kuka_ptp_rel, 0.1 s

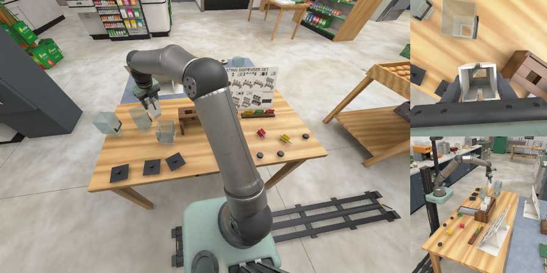R joints -18 37 20 71 -13 63 0, 603 323 280, 15 10 -98, 61 -79 1, 58. Torso joints 587. Base. Camera 6 138 741, 59 -10 -80, -16 -99 0

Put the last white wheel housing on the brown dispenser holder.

PTP_REL {A1 1.31, A2 -0.89, A3 -1.18, A4 1.00, A5 0.48, A6 -0.67, A7 1.85}
GRIP(47.6)
